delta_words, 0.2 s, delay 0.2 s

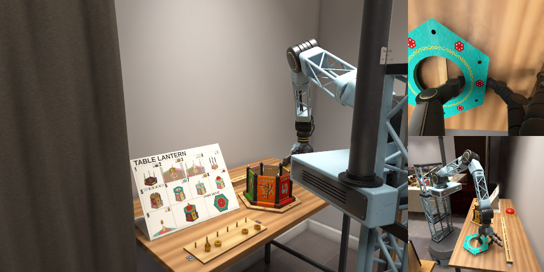R 534 550 1521, 0 100 0, -65 0 76, 43, tips 0 -35 176, 30 125 157, 0 32 179, -30 125 157. Base. Camera 1377, 0 21 98, 100 2 0

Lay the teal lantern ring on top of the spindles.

R right 0 tipaway 0 close 19t500525491i500493506m500463484r500491508 B500500500
